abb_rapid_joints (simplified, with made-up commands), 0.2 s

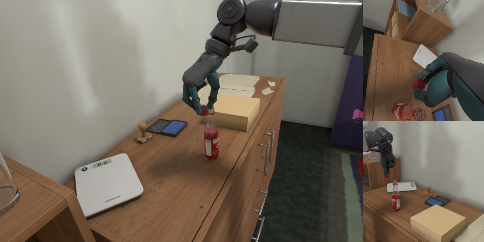R joints -44 97 114 26 -76 -55, 450 509 213, 4 -7 -100, -12 99 -7, 19, tips 16 29 122, 24 64 123, 6 63 122, -8 29 64, -17 31 56. Torso joints 646. Camera -62 679 457, 87 -18 -46, -25 -96 -9
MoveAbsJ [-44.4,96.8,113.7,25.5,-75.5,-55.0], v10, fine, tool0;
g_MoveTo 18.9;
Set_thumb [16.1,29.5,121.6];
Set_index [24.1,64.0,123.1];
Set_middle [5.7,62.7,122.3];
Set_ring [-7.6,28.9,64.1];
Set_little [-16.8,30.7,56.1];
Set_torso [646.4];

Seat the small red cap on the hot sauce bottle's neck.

MoveAbsJ [-39.6,97.2,132.7,29.8,-81.6,-64.4], v400, fine, tool0;
g_MoveTo 4.4;
Set_thumb [19.0,54.8,111.2];
Set_index [21.4,48.7,119.1];
Set_middle [5.5,52.3,117.9];
Set_ring [-7.9,29.2,63.0];
Set_little [-16.3,30.7,56.7];
